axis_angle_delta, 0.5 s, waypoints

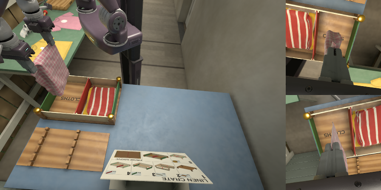R 350 40 1204, -1 -1 -100, -76 65 0, 2. L 469 188 1202, 0 0 -100, 77 -64 0, 2. Base. Camera 343 782 1644, -37 -42 -83, -81 59 6

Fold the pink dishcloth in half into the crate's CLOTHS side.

right position: 0.0 0.2 -0.2; rotation: 0.11 0.48 -0.87 0.1; gripper: 0.0
left position: 0.0 0.2 -0.2; rotation: 0.31 0.36 -0.88 0.1; gripper: 0.0
base: 0.0 0.0 0.0
